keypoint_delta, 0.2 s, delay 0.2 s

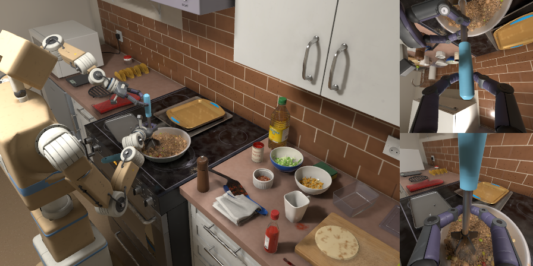R -261 862 1364, 14 25 96, 99 0 -15, 8, tips 0 -12 145, 0 12 145. L -264 741 1368, 82 57 5, -7 1 100, 22, tips 0 19 145, 0 -19 145. Base. Camera 1946, -2 56 83, 100 3 0

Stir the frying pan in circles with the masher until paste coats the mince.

R538532459508499500493499502t500529483i500459471 L539531459500501486498501515t500471486i500544473 B500500500
